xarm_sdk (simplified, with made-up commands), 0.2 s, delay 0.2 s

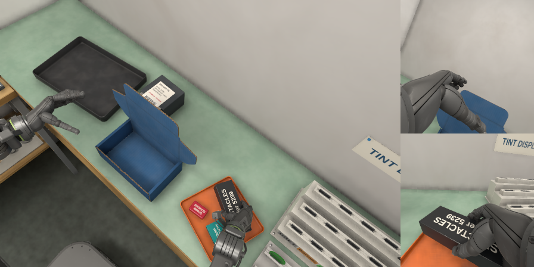R 617 -402 62, 29 49 -82, 86 -50 0, 59, tips 14 5 105, 17 79 107, 3 74 105, -11 74 102, -23 87 86. L 484 51 362, 62 -73 -28, -79 -55 -28, 81, tips 13 10 103, 18 -89 104, 3 -89 105, -11 -90 102, -24 -88 86. Base. Camera 318 -401 981, 44 24 -87, 59 -81 7
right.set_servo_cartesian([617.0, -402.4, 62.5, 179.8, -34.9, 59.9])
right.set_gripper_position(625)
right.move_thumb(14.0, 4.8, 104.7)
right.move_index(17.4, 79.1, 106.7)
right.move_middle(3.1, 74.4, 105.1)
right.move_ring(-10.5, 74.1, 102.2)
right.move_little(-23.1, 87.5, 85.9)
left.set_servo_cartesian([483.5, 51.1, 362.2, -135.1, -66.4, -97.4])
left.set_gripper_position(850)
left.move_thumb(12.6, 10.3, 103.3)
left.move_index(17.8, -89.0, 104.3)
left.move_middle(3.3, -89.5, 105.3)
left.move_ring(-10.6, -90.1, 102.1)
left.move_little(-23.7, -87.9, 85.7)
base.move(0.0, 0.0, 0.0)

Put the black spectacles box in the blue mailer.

right.set_servo_cartesian([567.1, -320.8, 107.0, 180.0, -34.9, 66.3])
right.set_gripper_position(472)
right.move_thumb(11.0, 16.5, 104.5)
right.move_index(17.5, 79.5, 106.6)
right.move_middle(3.7, 68.9, 104.6)
right.move_ring(-10.3, 73.3, 102.2)
right.move_little(-21.9, 86.0, 87.1)
left.set_servo_cartesian([483.1, 51.5, 362.1, -134.9, -66.4, -97.5])
base.move(-0.1, 0.2, 0.0)
